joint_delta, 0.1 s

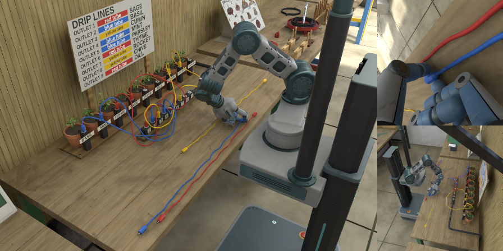R joints 80 -111 46 111 34 55 0, 324 -172 4, -34 -57 -75, 91 -1 -41, 8, tips 0 -33 161, -17 0 122, 0 -5 145, 23 0 94. Torso joints 551. Base. Camera -217 1057 916, 45 -68 -58, -84 -54 -1

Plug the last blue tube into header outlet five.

R500501501499500499500492t500516497i494500490m500495496r501500505 B500500500
